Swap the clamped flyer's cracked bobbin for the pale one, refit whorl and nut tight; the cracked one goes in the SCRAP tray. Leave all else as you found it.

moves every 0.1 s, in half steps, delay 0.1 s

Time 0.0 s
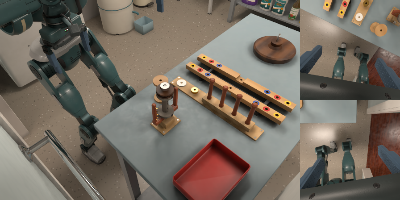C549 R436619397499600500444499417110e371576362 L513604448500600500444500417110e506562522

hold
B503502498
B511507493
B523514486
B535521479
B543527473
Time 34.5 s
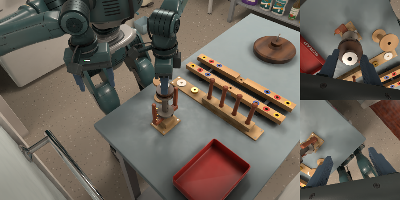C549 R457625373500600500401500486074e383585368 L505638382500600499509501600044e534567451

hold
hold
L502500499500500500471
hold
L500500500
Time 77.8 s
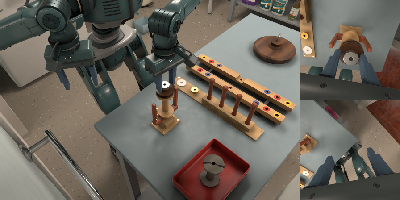C549 R447621371500600500401500485068e375589372 L506638382500600500434500425038e540582449

L500500500500386500500
L500500500500388500500
L498500501500388500500
L498500501500388500500
L500502500500388500500e496484501
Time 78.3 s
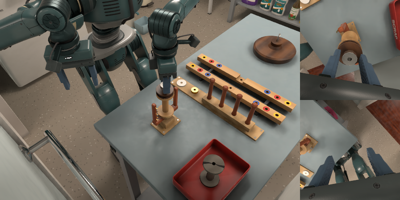C549 R447621371500600500401500485068e375589372 L506638382500600500522500402038e540581449

L500500500500388500500
L500500500500388500500
L500500500500386500500
L500502500500386500500
L500500500500386500500
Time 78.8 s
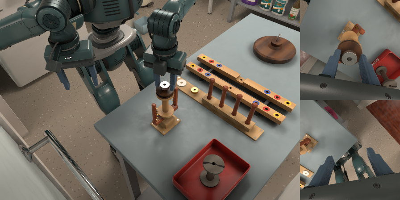C549 R447621371500600500401500485068e375589372 L506638382500600500595500469038e539577450

L500500500500388500500
L500500500500388500500
L500500500500388500500
L500500500500388500500e490478503
L500500500501388502500
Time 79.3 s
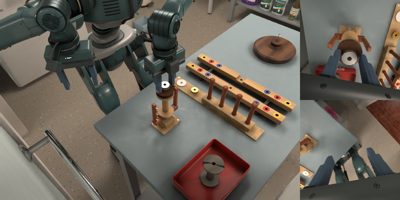C549 R447621371500600500401500485068e375589372 L506638382500600500575500567038e538574450

L500500500500388500500
L500500500500386500500
L498500501500386500500
L500500500500388500500
L500500500500402500476
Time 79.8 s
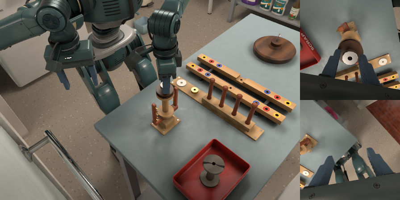C549 R447621371500600500401500485068e375589372 L506638382500600500480500598038e535568451

L499500498501478502500
L500502500501564502500
L500502500500606500500
L500502500499614498500
L500502500500612500500
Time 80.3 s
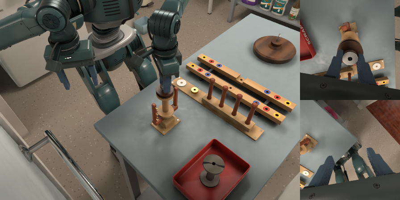C549 R447621371500600500401500485068e375589372 L506638382500600500493500600028e535570450

L500502500500614500500
L501502502500614500500
L501502502500612500500
L501502502500612500500
L501502502500612500500
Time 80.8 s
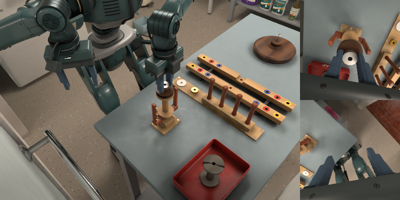C549 R447621371500600500401500485068e375589372 L505638382500600500577500564028e537574450

L501502502500612500500
L503502500500612500500
L503502500501612502500
L503502500500612500500
L503502500500612500500
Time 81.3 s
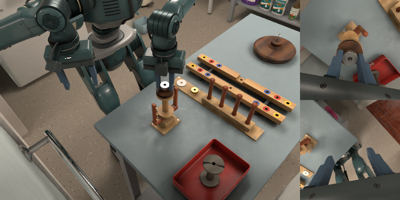C549 R447621371500600500401500485068e375589372 L505638382500600500590500457028e539579449

L503502500500612500500e503506500
L503502500500612500500
L503502500500614500500
L503502500500614500500
L503502500500612500500
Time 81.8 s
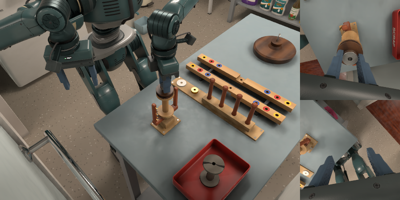C549 R447621371500600500401500485068e375589372 L505638382500600500518500402028e540581449

L503502500500612500500
L501502502500614500500
L501502502500614500500
L501502502500614500500
L501502502500614500500
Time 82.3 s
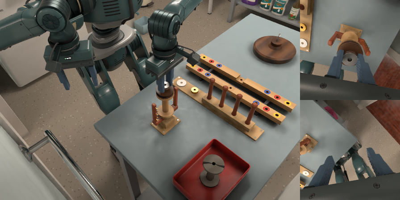C549 R447621371500600500401500485068e375589372 L505638382500600499418499443027e541584449

L502502503500606500500
L502500503500568500500
hold
hold
hold
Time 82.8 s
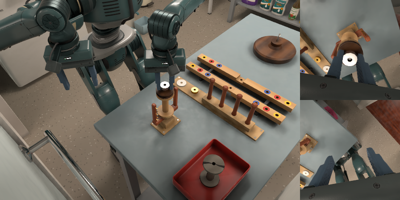C549 R447621371500600500401500485068e375589372 L505638382500600499400500500027e541585449

L501500502500500500500
hold
hold
hold
L500500500500500500500
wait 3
L501500502500452500512
L502500503502406499500
L502500503500388500500
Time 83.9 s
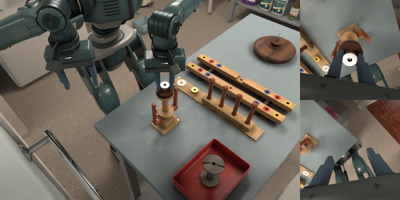C549 R447621371500600500401500485068e375589372 L505638382500600499401500488031e540585449

L500500500500388500500
L500500500500388500500
L500500500500388500500
L500500500500386500500
L500500500500388500500
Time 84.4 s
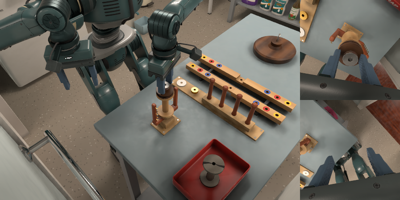C549 R447621371500600500401500485068e375589372 L506638382500600500470500405039e540583449

L500500500500386500500
L500500500500388500500
L500500500500388500500
L500500500500388500500
L500500500500388500500e497484502
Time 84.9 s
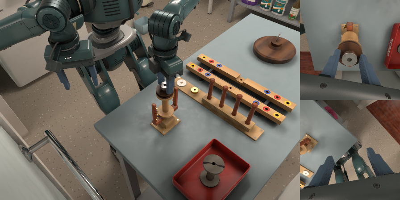C549 R447621371500600500401500485068e375589372 L506638382500600500559500419039e540581449

L497500500500388500500
L500500500500388500500
L500500500500388500500
L500500500500388500500
L500500500500388500500
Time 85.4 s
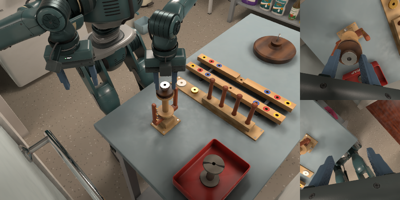C549 R447621371500600500401500485068e375589372 L506638382500600500599500510039e539578450

L500500500500388500500
L500500500500386500500
L500500500500386500500
L500500500500388500500
L498500501500388500500e487478499
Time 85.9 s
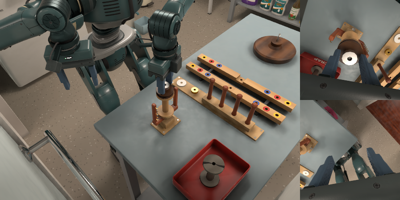C549 R447621371500600500401500485068e375589372 L506638382500600500541500591039e538574450

L498500501503388500500
L499498498500388500500
L502500499500402500476
L500500500500480500500
L500500500500564500500
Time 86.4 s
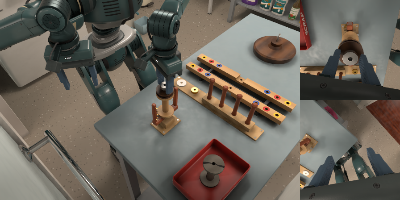C549 R447621371500600500401500485068e375589372 L506638382500600500443500582033e535569450

L500500500500604500500
L500500500500612500500
L500500500500614500500
L500500500500614500500
L501500502500612500500
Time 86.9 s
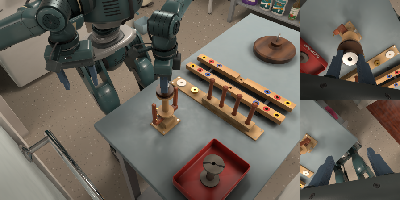C549 R447621371500600500401500485068e375589372 L505638382500600500525500597028e537573450

L501500502500612500500
L503500500500614500500
L503500500500614500500
L503500500500612500500
L503500500500612500500
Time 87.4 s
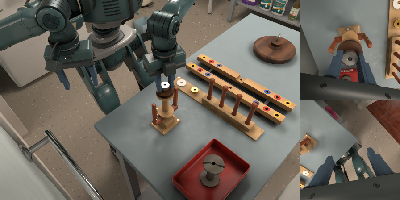C549 R447621371500600500401500485068e375589372 L505638382500600500596500527028e539577450

L503500500500612500500
L503500500500612500500
L503500500500614500500
L503500500500612500500
L503500500500612500500
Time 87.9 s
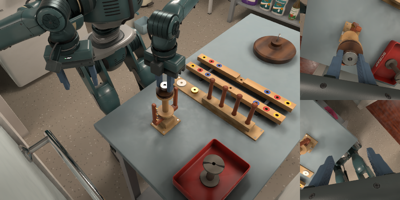C549 R447621371500600500401500485068e375589372 L505639382500600500572500431028e540581449

L503500500500614500500
L503500500500614500500
L503500500500614500500
L503500500500612500500
L503500500500612500500
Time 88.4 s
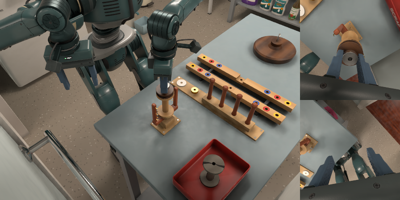C549 R447621371500600500401500485068e375589372 L505639382500600500467500406028e540584449

L503500500500612500500
L504500499500614500500
L504500499500612500500
L504500499500604500500
L503500500500566500500
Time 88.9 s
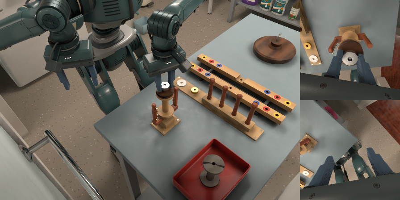C549 R447621371500600500401500485068e375589372 L505639382500600500402500481028e541586449

L503500500500524500500
hold
hold
L503500500500454500510
L503500500500406500500e498486501
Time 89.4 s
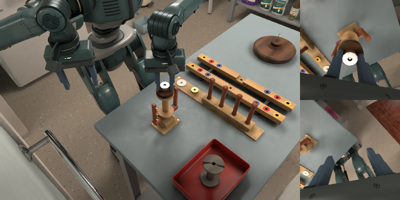C549 R447621371500600500401500485068e375589372 L505639382500600500400500497028e541586449

L503500500500388500500
L499500498500386500500
L499500498500386500500
L500500500500388500500
L500500500500388500500
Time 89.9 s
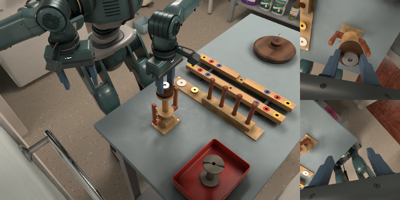C549 R447621371500600500401500485068e376589372 L506639382500600500443500418038e540584449

L500500500500388500500
L500500500500388500500
L498500501500388500500
L498500501500386500500
L500500500500386500500
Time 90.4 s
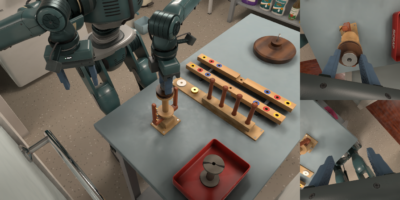C549 R447621371500600500401500485068e376589372 L506639382500600500550500414038e540581449

L500500500500388500500
L500500500500388500500
L500500500500388500500
L500500500500388500500
L500500500500388500500e494478502
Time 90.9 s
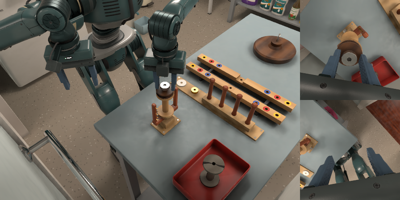C549 R447621371500600500401500485068e376589372 L506639382500600500600500500038e539579450

L500500500500388500500
L500498500500388500500
L500500500500386500500
L500500500502388499500
L499500498502386499500
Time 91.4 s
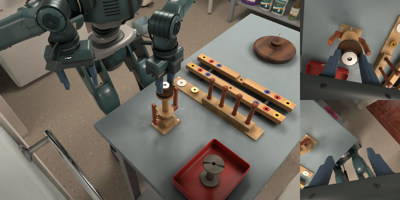C549 R447621371500600500401500485068e375589372 L506639382500600500560500580038e538574450

L499500498500386500500
L500500500500386500500
L500500500500388500500
L500500500500404500476
L500498500500480500500
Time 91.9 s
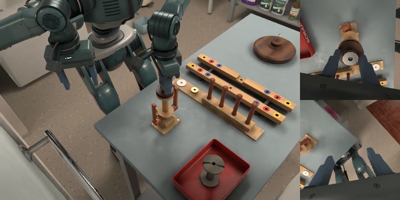C549 R447621371500600500401500485068e375589372 L506639382500600500460500592038e535570450

L500500503500564500500
L502500499500604500500
L502500499500612500500
L503500500500612500500
L503500500500614500500
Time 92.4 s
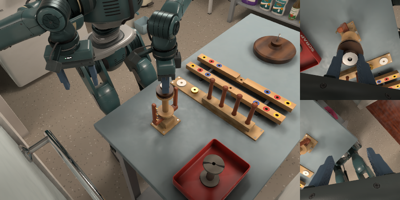C549 R447621371500600500401500485068e375589372 L505639382500600500503500600028e536573450

L503500500500614500500
L500500500500614500500
L500500503500612500500
L501500502500614500500
L501500502500614500500
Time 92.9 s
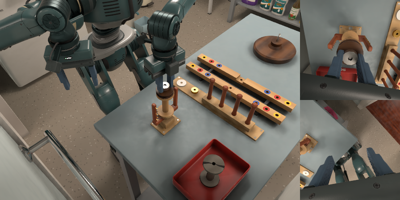C549 R447621371500600500401500485068e375589372 L505639382500600500593500538027e539578450

L502500503500612500500
L502500503500612500500
L502500503500614500500
L504500502500612500500
L504500502500614500500
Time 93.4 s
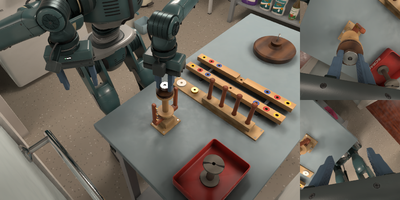C549 R447621371500600500401500485068e375589372 L505639382500600500585500448027e539580449

L504500502500612500500
L506500501500612500500
L506500501500612500500
L506500501500612500500
L506500501500612500500
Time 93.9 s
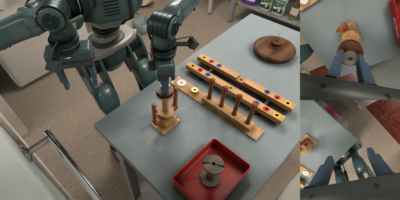C549 R447621371500600500401500485068e375589372 L505639382500600500487500401027e540584449

L506500501500612500500
L506500498500612500500
L506500498500612500500
L506500498500612500500
L506500498500606500500
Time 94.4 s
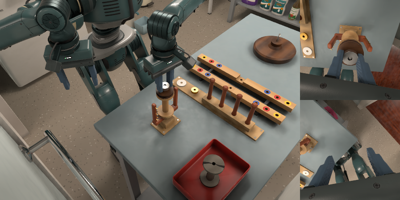C549 R447621372500600500401500485068e375589372 L505639383500600500413500451027e541586449

L503500498500568500500
L503500498
hold
hold
L500500500500500500500
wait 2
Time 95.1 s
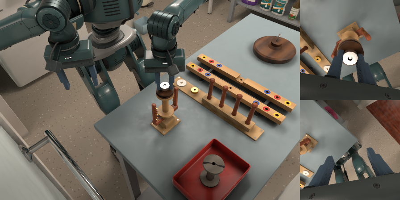C549 R447621371500600500401500485068e375589372 L505639383500600500400500501027e541586449

hold
L502500499500456500512
L503500498500412500500
L503500498500394500500
L500500500500394500500
L500500500500394500500
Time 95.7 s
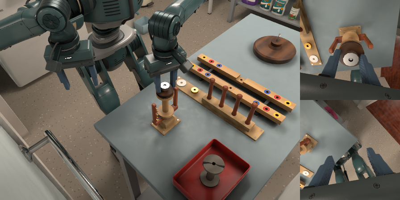C549 R447621371500600500401500485068e375589372 L506639382500600500412500452039e541586449

L500500500500396500500
L500500500500396500500
L498500501500394500500
L499500498500394500500
L500500500500394500500
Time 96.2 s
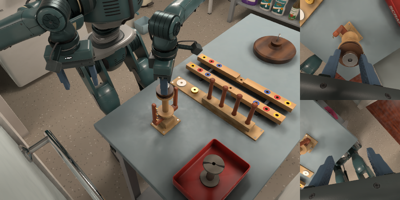C549 R447621371500600500401500485068e375589372 L506639382500600500501500400039e540584449

L500500500500394500500
L500500500500396500500
L500500500500394500500
L500500500500394500500
L500500500500396500500
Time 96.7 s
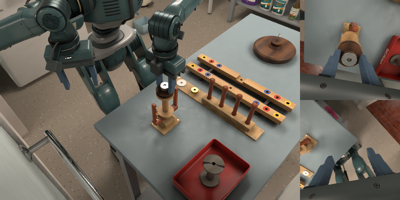C549 R447621371500600500401500485068e375589372 L506639382500600500578500437039e540583449

L500500500500394500500
L500500500500394500500
L500500500500394500500
L500498500500396500500e494484499
L500500500502394499500
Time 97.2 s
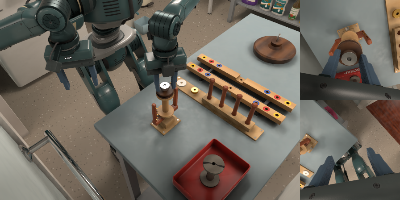C549 R447621371500600500401500485068e375589372 L506639382500600500596501528039e540580450

L498500501500394500500
L500500500500394500500
L500500500500394500500
L500500500500394500500
L500500500500394500500
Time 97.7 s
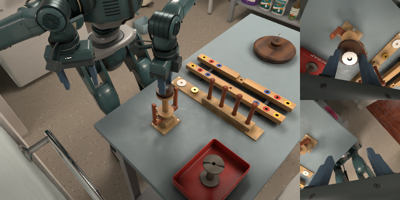C549 R447621371500600500401500485068e375589372 L506639382500600500530500595039e539577450

L500500500500394500500
L500500500501394502500
L500498500501400502500
L500500500500438500500
hold
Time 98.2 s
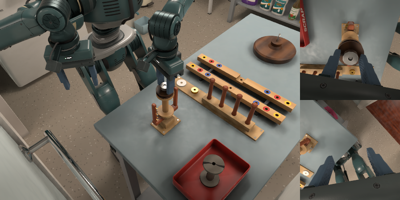C549 R447621371500600500401500485068e375589372 L506639382499600500439500579039e537573450

hold
L500500500500500500500
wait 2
L500500500500546500476
L500500500500592500500
L500500500500612500500
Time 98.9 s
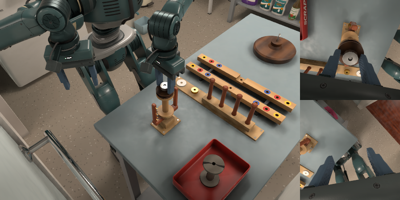C549 R447621371500600500401500485068e375589372 L506639382500600500441500581037e537573450

L500500500500612500500
L500500500500612500500
L500500500500614500500
L500500500500612500500
L501500502500614500500
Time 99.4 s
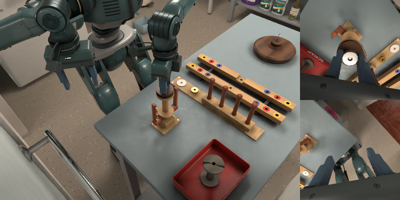C549 R447621371500600500401500485068e375589372 L506639382500600500549500587029e539578449

L501500502500614500500
L501500502500612500500
L501500502500612500500
L501500502500614500500
L501500502500614500500
